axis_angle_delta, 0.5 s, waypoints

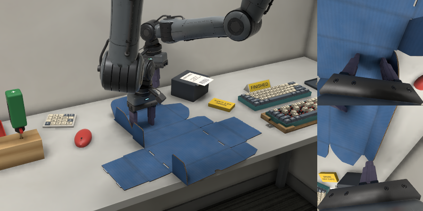R 456 -86 879, -12 -3 -99, 85 51 -12, 0. L 315 62 815, 0 0 -100, -2 100 0, 60. Base. Camera -701 687 1518, 73 -50 -47, -56 -83 1

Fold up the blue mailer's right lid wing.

right position: -2.7 -5.7 -0.8; rotation: 0.09 -0.08 0.99 33.2
left position: 0.1 0.1 -0.8; rotation: -0.99 -0.12 -0.03 0.4; gripper: 6.0
base: 0.0 0.0 0.0
